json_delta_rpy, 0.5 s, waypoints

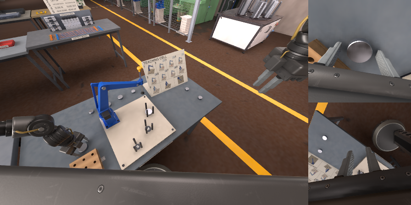R 420 -390 403, 0 0 -100, -100 4 0, 28. L 279 455 -8, 0 0 -100, 98 -22 0, 80. Base. Head 2 52. Camera 125 2 673, 61 2 -79, 3 -100 0

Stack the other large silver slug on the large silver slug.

{"right": {"position": {"x": 0.1, "y": -0.1, "z": -0.1}}, "left": {"position": {"x": 0.2, "y": 0.2, "z": 0.2}, "grip": 0.39}, "base": {"forward": 0.1, "left": 0.0, "turn_left": 0.0}}
